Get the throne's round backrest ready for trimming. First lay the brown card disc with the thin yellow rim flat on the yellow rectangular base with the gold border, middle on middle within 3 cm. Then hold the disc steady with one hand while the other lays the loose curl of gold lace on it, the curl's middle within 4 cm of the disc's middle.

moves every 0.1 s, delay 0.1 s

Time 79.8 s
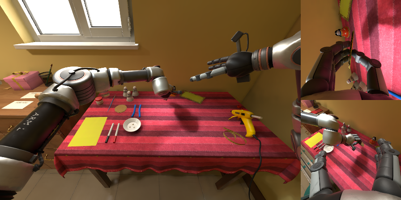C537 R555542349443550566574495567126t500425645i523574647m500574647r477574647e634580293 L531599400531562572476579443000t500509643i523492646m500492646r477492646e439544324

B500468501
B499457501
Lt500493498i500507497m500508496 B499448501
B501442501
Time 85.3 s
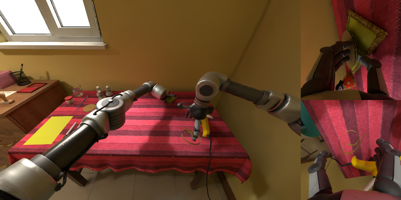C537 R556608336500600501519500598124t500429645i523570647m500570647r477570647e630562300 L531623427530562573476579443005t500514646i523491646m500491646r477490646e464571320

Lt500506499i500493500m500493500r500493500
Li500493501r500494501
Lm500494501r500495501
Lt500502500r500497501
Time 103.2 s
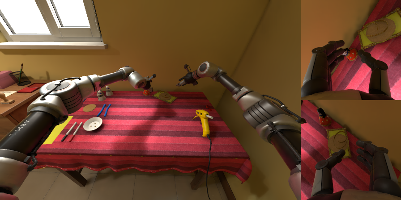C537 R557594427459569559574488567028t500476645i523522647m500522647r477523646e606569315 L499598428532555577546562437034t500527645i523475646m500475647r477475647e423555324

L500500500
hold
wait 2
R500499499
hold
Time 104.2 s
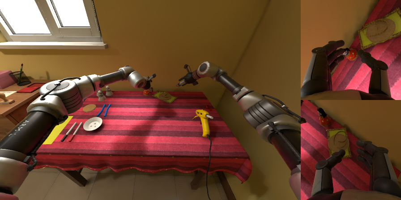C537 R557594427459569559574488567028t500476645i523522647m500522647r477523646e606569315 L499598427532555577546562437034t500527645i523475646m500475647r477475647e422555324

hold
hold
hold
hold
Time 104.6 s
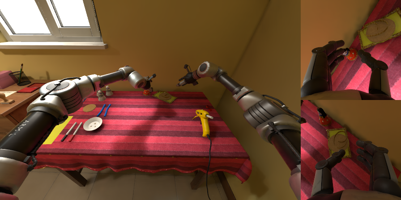C537 R557594427459569559574488567028t500476645i523522647m500522647r477523646e606569315 L499598427532555577546562437034t500527645i523475646m500475647r477475647e422555324

done
